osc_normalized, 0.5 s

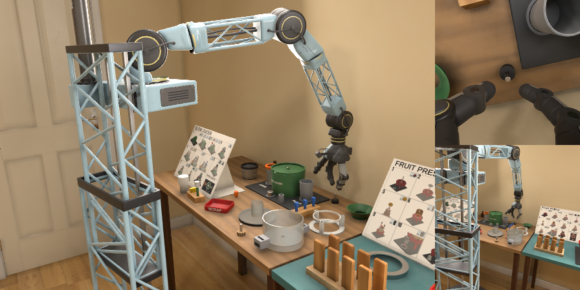R 760 -298 94, 0 3 -100, 47 88 2, 32, tips 0 -29 176, 30 125 157, 0 26 178, -30 124 157. Camera -668 -1169 707, 64 73 -25, 74 -67 -5

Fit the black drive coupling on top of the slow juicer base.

[0.004, -0.002, -0.024, 0.000, 0.000, 0.001, 0.58, 0.000, 0.000, 0.000, 0.000, 0.000, 0.000, 0.000, 0.000, 0.000, 0.000, 0.000, 0.000]
